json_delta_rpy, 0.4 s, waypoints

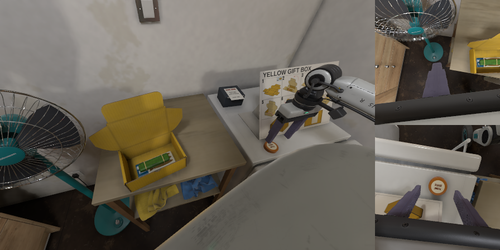R 233 -553 925, -1 1 -100, 30 95 0, 82. L 442 210 1196, 37 0 -93, 0 -100 0, 0. Base. Head -33 46. Camera 137 -44 1367, 58 -38 -72, -55 -84 0

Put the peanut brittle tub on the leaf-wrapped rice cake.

{"right": {"position": {"x": 1.4, "y": 0.3, "z": -61.3}, "rotation": {"roll": -0.3, "pitch": -0.2, "yaw": 0.1}, "grip": 0.61}, "left": {"position": {"x": 0.3, "y": 0.0, "z": -0.3}}, "head": {"pan": -0.1, "tilt": 0.0}}
